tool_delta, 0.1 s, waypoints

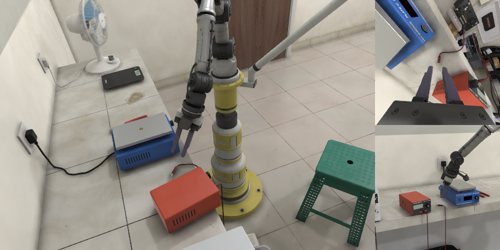R -106 619 633, -40 89 -24, 87 28 -40, 24. Camera 701, -8 63 77, 99 12 0

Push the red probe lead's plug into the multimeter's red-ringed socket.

R506504539502495499500
